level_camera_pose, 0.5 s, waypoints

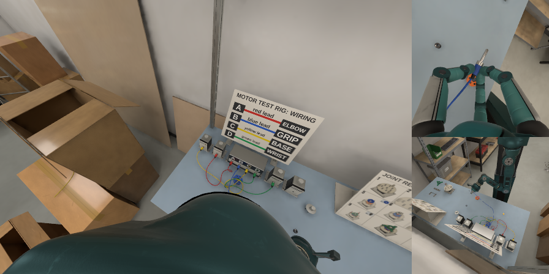R 345 671 -77, 43 86 -28, -54 -1 -84, 5, tips 0 -21 151, 6 3 153, -4 2 152. Base. Camera 822, 0 81 59, 100 0 0
R586668231543586472446499416005t500500500i500500500m500500500 B500500500

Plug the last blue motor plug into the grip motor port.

R596668251551586501502499400029t500524487i465480467m532481470
